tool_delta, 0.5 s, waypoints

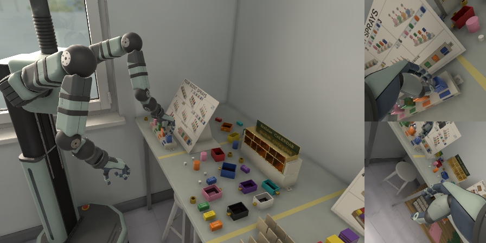R -231 608 703, 0 100 0, 82 1 57, 48, tips 13 9 105, 20 69 105, 6 70 105, -8 33 55. L -58 626 1094, 0 100 0, -81 0 -59, 16, tips 13 -24 104, 20 -53 106, 5 -54 105, -9 -34 55. Base. Camera 708, 1 46 89, 100 -2 0

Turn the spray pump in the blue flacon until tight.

R500500500500500500501t500500500i500499500m500500500r500500500 L500500501500500519484t501489497i499508498m500506498r500499498 B500500500
